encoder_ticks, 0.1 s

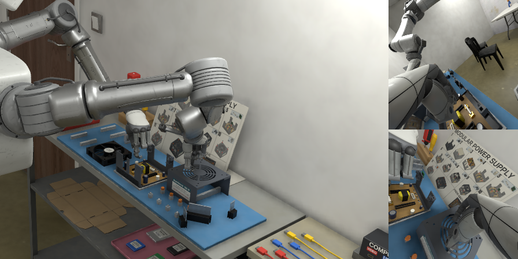R joints 95 58 -114 96 -107 23 -136, 644 -173 111, 0 0 -100, 87 49 0, 9, tips 17 33 123, 18 69 123, 7 47 80, -11 43 71. L joints 96 40 -131 96 27 35 43, 555 -1 104, -8 -28 -96, 26 92 -29, 0, tips 23 -48 87, 19 -51 134, 6 -47 80, -11 -44 72. Torso joints 783. Base. Camera -435 -1270 922, 64 65 -41, 74 -67 9
3132,2713,748,3145,828,2306,504,9,17,33,123,18,69,123,7,47,80,-11,43,71,3145,2505,552,3140,2359,2447,2541,0,23,-48,87,19,-51,134,6,-47,80,-11,-44,72,783,0,0,2048

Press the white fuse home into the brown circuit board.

3132,2713,748,3145,828,2306,504,9,17,33,122,18,68,124,7,47,81,-11,43,71,3136,2500,554,3133,2359,2446,2537,0,23,-49,87,18,-51,135,7,-47,81,-11,-44,72,783,0,0,2048
